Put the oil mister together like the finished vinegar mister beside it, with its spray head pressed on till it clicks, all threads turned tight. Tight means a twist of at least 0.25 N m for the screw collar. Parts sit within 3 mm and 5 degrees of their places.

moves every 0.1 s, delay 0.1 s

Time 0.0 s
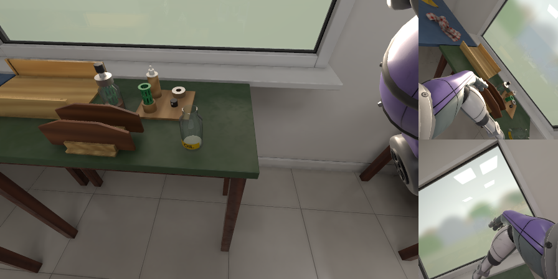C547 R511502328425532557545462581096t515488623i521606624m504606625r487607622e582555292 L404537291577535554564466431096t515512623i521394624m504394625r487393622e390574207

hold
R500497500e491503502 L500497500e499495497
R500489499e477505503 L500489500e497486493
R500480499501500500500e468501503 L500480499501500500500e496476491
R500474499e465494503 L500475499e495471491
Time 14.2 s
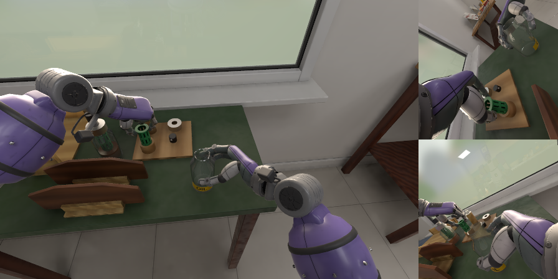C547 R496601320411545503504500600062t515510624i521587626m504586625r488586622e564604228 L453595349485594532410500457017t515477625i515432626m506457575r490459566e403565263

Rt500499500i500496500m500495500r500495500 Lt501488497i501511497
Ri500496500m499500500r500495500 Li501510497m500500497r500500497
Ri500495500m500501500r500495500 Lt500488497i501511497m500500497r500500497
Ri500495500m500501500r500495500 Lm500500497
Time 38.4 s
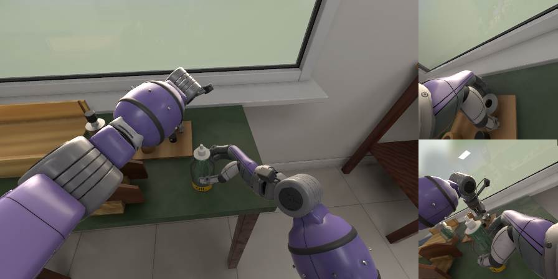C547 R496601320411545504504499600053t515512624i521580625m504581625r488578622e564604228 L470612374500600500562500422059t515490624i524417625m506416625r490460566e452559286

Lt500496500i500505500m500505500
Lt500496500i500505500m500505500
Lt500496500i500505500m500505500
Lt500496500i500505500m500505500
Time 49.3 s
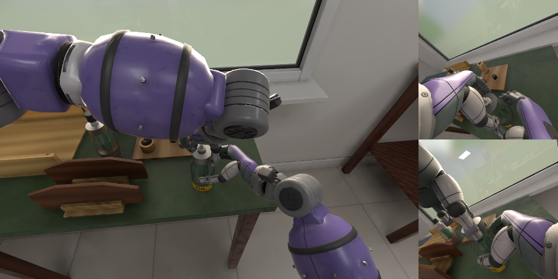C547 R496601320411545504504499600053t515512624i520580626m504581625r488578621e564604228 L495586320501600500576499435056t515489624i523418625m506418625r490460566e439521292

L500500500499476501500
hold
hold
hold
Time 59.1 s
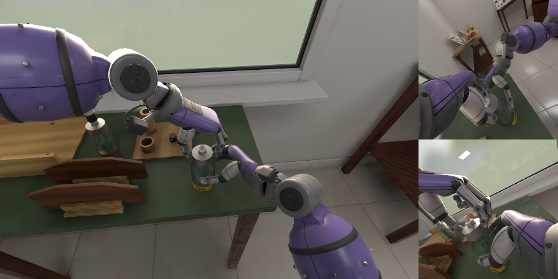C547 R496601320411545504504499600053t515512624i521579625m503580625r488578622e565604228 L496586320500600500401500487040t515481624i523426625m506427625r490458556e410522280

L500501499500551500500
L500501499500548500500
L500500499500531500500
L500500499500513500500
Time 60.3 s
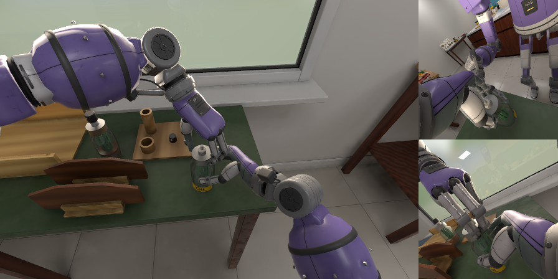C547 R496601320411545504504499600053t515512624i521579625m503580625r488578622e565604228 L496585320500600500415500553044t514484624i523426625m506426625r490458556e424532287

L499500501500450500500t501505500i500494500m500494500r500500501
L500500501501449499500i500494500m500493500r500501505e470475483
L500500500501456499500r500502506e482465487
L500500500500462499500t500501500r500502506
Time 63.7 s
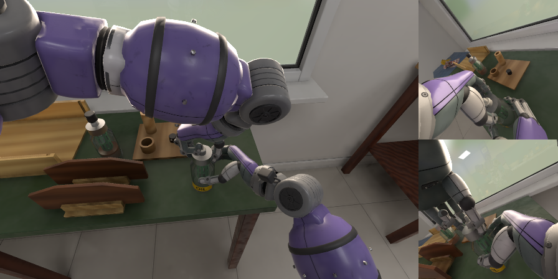C547 R496601320411545504504500600053t515512624i521579625m504581626r488578622e565604228 L495586320500600500592500461040t515481624i524426625m506427625r490460564e449518292

L500500501500538500500t504461486i498522494m499520493r500500497
L500500501500549500500i498522494m500520493r500500497e468485494
L500500500500552500500r500500497
L501500500500552500500e458488489
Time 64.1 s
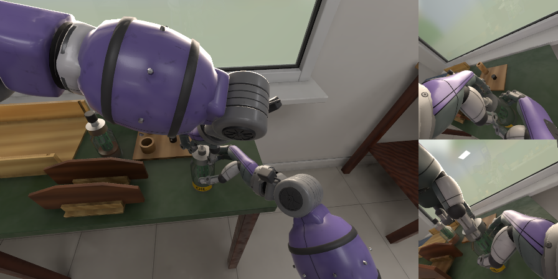C547 R496601321411545504504500600053t515512624i521579625m504581626r488578622e565604228 L495586320500600500558500419038t515480624i525427625m505428625r490460561e442514291

L501500500500551499500r500499497
L501500500500551499500e457495484
L501500500500551499500
L501501500500551500500t503462486r500499499e466495483
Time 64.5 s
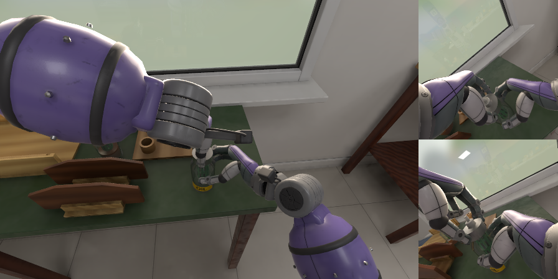C547 R496601320411545504504500600053t515512624i521579625m504581626r488578622e565604228 L495586320500600500488500401038t516480624i525427625m505428625r490459557e424511286

L501501499500550500500
L501501499499543499500e487486489
L501501499499534499500r500499499
L501500499500529499500
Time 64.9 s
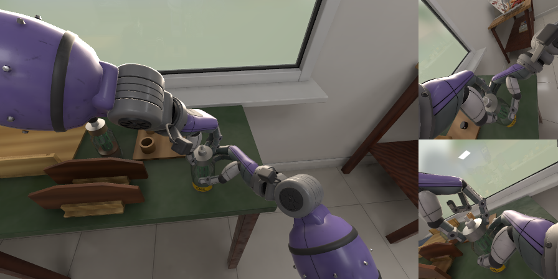C547 R496601320411545504504500600053t515512624i521579625m504580626r488578622e565604228 L495586320499600500429499430038t515480624i524427625m505428625r490458557e414507280

L501500500500528500500e496507500
L501500500500529500500e488532502
L501500500500531500500e487548503
L500500499500533500500e493553504
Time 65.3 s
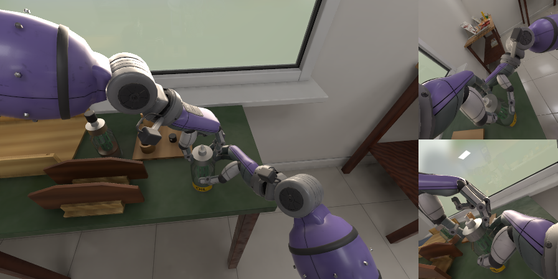C547 R496601320411545504504500600053t515512624i521579625m504580626r488578622e565604228 L496586320499600500407500464038t515481624i524427625m505428625r490457556e412511280

L500501499500539500500
L500501499499547500500
L500500499499552500500
L500500499500553500500e541511519
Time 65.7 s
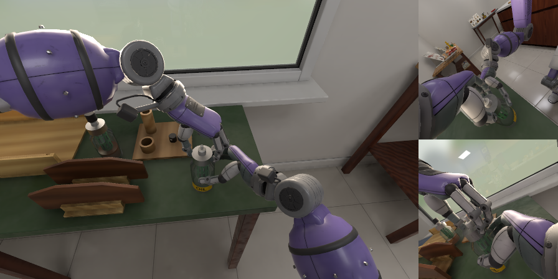C547 R496600320411545504504500600053t515512624i521579625m504580626r488578622e565604228 L496586320500600500403500523038t515481624i524427625m505428625r490457556e414529283

L500500499500544500500
L500500499500535501500
L499500499500521501500t498461486i497522494m501517493
Rt500543487i500479496 L499500499t495461486
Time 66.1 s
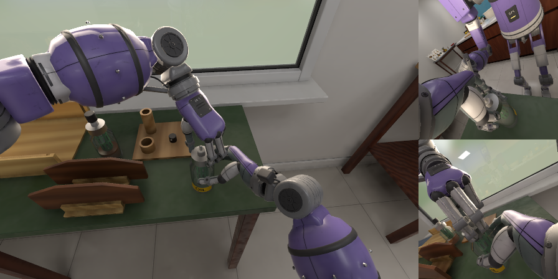C547 R496601320411545504504499600053t516511624i521578625m504579625r488576621e564604228 L496586320501600500431501572037t523481624i524427625m504431625r490457556e429533289

Lt492461486
hold
L499500499500502501500t491460486
L498500499500507501500
L498501499501511501500t490460485
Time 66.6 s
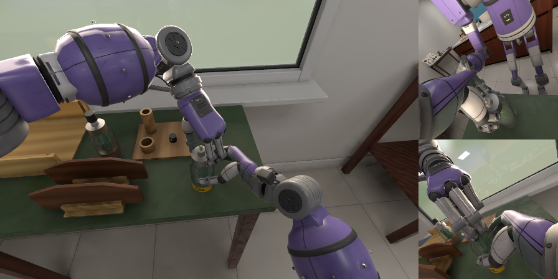C547 R496601320411545505505499600053t516511624i522578625m504579625r488576621e564604227 L496586320501600500433501574037t523481624i523427625m504431625r490457556e431533290

L498501499501509501500
Lt488460485m502516494
Rt498543487m500490498 L498500500500503501500
hold
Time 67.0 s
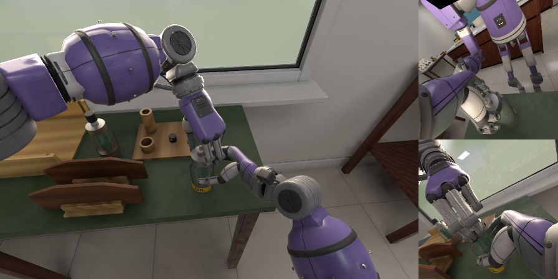C547 R496601320411545505505499600053t517511624i522578625m504579625r488576621e564604227 L496586320501600500440500580037t522481624i522427625m504431625r490457556e433533290

Lt488460485i499522494
Lt492467490i499518496m501514495
Lt495487498i500507499m501505498
Lt501500500i499500500m499500500
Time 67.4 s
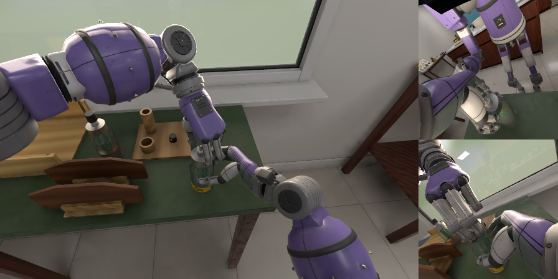C547 R496601320411545505505499600052t516511624i521578625m504579625r488576621e564604227 L496586320501600500440501580038t519481625i523427625m505430625r490457556e433533290

L499499500t501501500i500499500m500499500
L499498500t500501500i500498500m500498500
Lt500501500i500497500m501498500
L499497501t499504500i500495500m500495500r500500501
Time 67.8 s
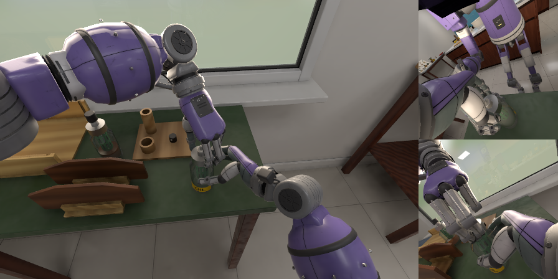C547 R496601320411545504504500600053t515511624i522579625m504580625r488576621e564604228 L495586320500600500441500581043t520484625i523425626m504428626r490457556e434533291

L499491501t497509499i500490500m501489499r500501505e499491500
L500483501t496510499i501487499m501486499
L499478502500496500500i501492500m502490500r500501505
L497477504500492500500t497503500i501497500r500501505
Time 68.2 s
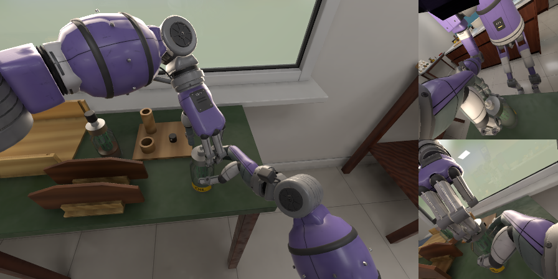C547 R496601320411545504504500600053t515511624i522579625m504580625r488577621e565604228 L495582320500600500442500581061t518492624i523416626m505417625r490458560e433530291

L492483509500486500500t498500500r500501505
L489491514500483500500
L487497517500481500500e485496495
L487500517500481500500e486496495
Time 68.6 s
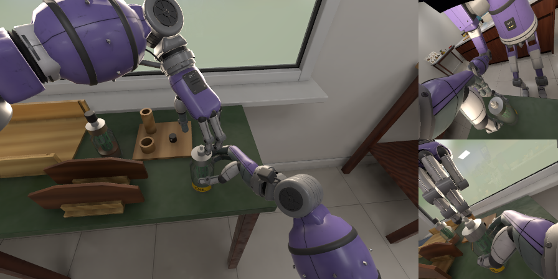C547 R496601320411545504504500600053t515511624i522579625m504580626r488577621e565604228 L493575323500600500428500570067t515494624i524412626m506412625r490459565e429527289

L487502516500481500500
L487503517500480500500
L487505517500480500500
L487505517500481500500
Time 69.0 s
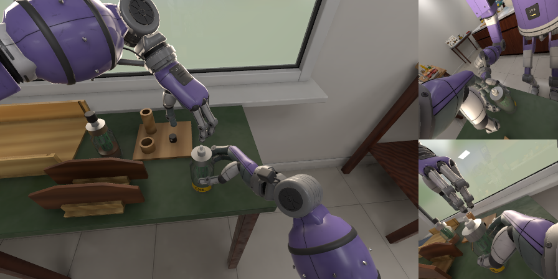C547 R496601320411545503504500600053t515511624i522579625m504580626r488577621e565604228 L487576330500600500412500547067t515494624i524412626m506412626r490459566e423527287

L488506516500481500500
L488506516500481500500
L487507516501481500500e488499495
L487508516501481500500e488498494
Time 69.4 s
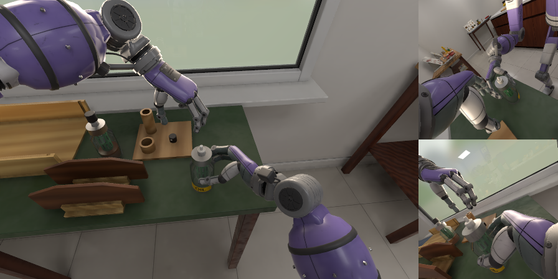C547 R496601320411545503504500600053t515511624i522579625m504580626r488577621e565604228 L482578337500600499402500520067t515494624i524412626m506412626r490459566e418528285

L488508515500481500500e491500496
L489509515500481500500e492501496
L489511515500481500500e491501494
L489511514501481500500
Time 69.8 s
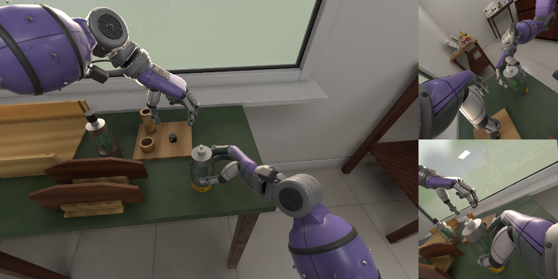C547 R496601320411545503504500600053t515511624i522579625m504580626r488577621e565604228 L477581344500600499400499492067t515494624i524412626m506412626r490459566e414528283

L489512514501481500500
L489513514500480500500
L490514513500480500500
L491515512501481500500
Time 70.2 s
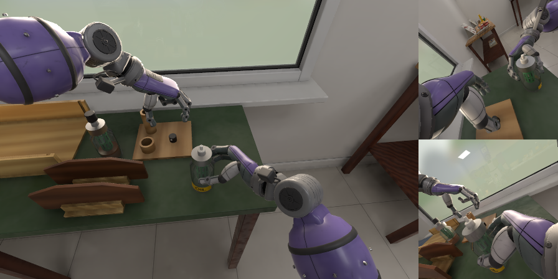C547 R496601320411545503504500600053t515512624i522579625m504580626r488577621e565604228 L472586349500600499407499464067t515494624i524412626m506412626r490459566e411528281

L491515511501481500500e497498499
L491516511500481500500e498496498
L493517510500481500500e500494499
L494518509500481500500
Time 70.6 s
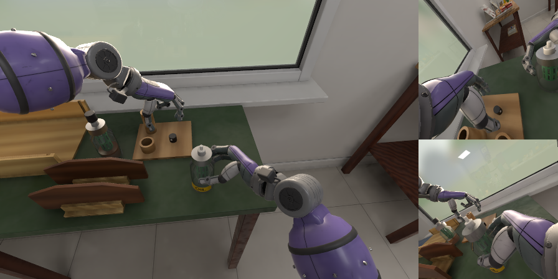C547 R496601320411545503504500600053t515512624i522579625m504580626r488577621e565604228 L468593354500600500420500440067t515494624i524412626m506412626r490459566e410528281

L495515507501484500500
L497512505501487500500
L499509503500492500500
L500505501500496500500
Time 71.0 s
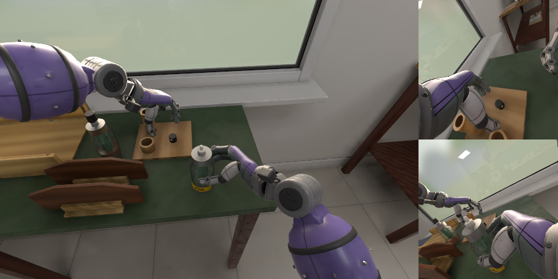C547 R496601320411545503504500600053t515512624i522579625m504580626r488577621e565604228 L466599357500600500437500423067t515494624i524412626m506412626r490459566e411526281

L499502501
hold
hold
hold
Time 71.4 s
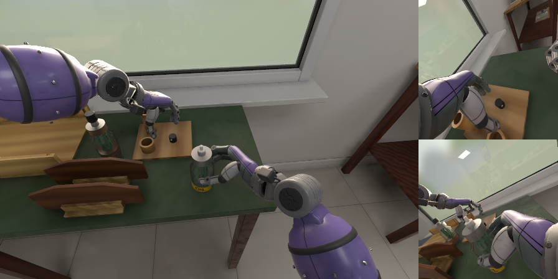C547 R496601320411545503504500600053t515512624i522579625m504580626r488577621e565604228 L466600358500600500439500420067t515494624i524412626m506412626r490459566e411526281

L504505502t500494500i500505500m500505500
L508512504t500489500i500510500m500511500
Rt501543487i498478496m500488497r501495500 L510519505t500494500i500502500m500502499
L509522505t501482498i499507499m500508498r500500498
L506521503t500498500i500504500m500504500r500501500
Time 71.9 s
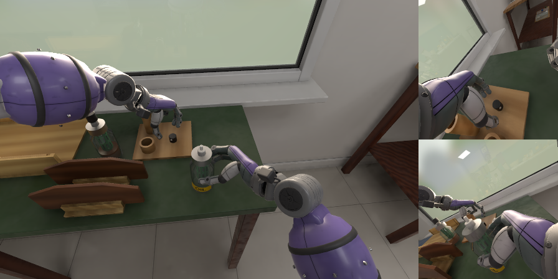C547 R496601320411545503504500600053t515512624i521579625m504580626r488577622e565604228 L468605359500600500439500420052t515486624i524419626m506420625r490459566e414529283

L503517502t500493500i500506500m500506500
L500510501t501482496i499512498m500512498r500500498
Lt500503500i500501500m500500501r500500501
L500501500m500497501
